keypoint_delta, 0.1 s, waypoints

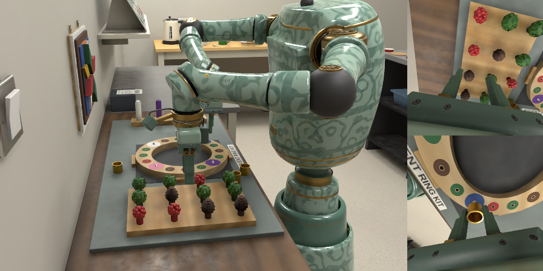R 2 476 1279, -2 98 20, -99 1 -10, 29. L -35 413 823, 0 100 0, -12 0 99, 48. Base. Camera 557, 0 36 93, 100 0 0

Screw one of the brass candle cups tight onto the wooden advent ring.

R501506500488501500508500502 L500500501 B500499500
